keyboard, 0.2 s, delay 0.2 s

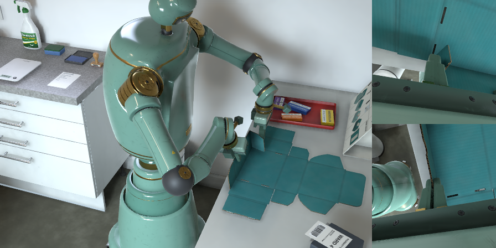R 167 1083 1404, 30 88 38, 91 -15 -38, 3. L 276 1085 1538, 1 100 1, -37 2 -93, 0. Base. Camera 1153, -1 55 83, 100 2 0

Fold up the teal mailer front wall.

R> a11 f5 w5 k5 q1 l11 x3 L> d16 r35 w16 k7 e1 j5 z40
